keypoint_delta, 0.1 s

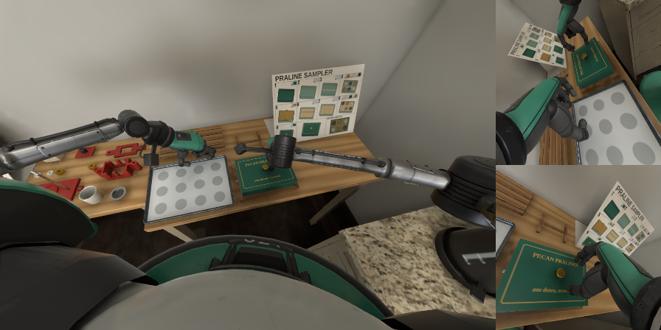R 86 480 344, 5 100 4, 13 -4 99, 49, tips 15 14 125, 24 77 126, 6 78 125, -10 40 66, -21 39 60. L -164 458 321, -1 100 0, -92 -1 -39, 35, tips 15 -12 111, 15 -81 112, 6 -44 74, -10 -40 66, -21 -39 60. Base. Head 8 56. Camera 611, 0 83 56, 100 0 0

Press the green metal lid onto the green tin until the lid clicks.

R546483500500500505499501496t500501500m500501500r499500499l500500500 L501500500495499498504500501i501499500m500500499l500500500 B500500500
